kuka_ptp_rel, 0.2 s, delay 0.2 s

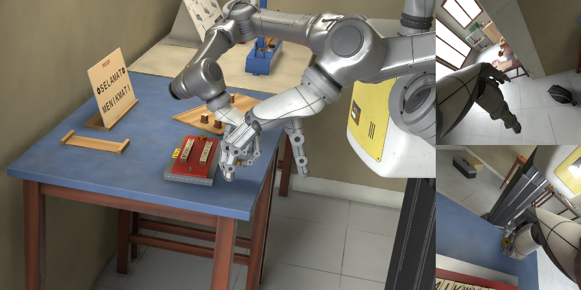R joints 57 72 -76 117 -67 77 74, 343 -231 56, 0 1 -100, -90 43 0, 16, tips 16 34 134, 25 66 135, 6 66 135, -11 47 60. L joints 33 134 -26 143 95 -41 53, 446 399 333, 0 0 -100, -100 0 0, 104, tips 9 10 133, 25 -112 135, 6 -113 135, -11 -113 131. Torso joints 676. Base. Camera 723 1407 815, -18 -90 -40, -98 15 9

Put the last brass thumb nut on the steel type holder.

R: PTP_REL {A1 4.24, A2 -4.48, A3 -2.02, A4 -0.61, A5 -3.60, A6 8.14, A7 -11.50}
R: GRIP(0.4)
L: PTP_REL {A1 0.08, A2 0.06, A3 0.03, A4 0.01, A5 0.14, A6 -0.03, A7 -0.06}
